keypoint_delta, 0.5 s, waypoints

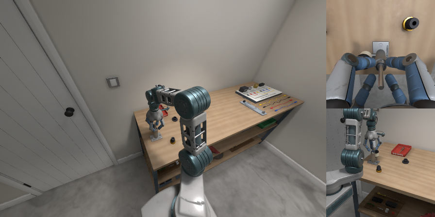R -56 587 529, 0 100 0, -36 0 -93, 37, tips 0 -28 157, 28 0 158, 0 28 158, -28 0 158. Base. Camera 1573, 0 62 78, 100 0 0

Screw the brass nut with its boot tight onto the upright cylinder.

R500465500505501515495501485t500492500i508500500m500508500r492500500 B500500500
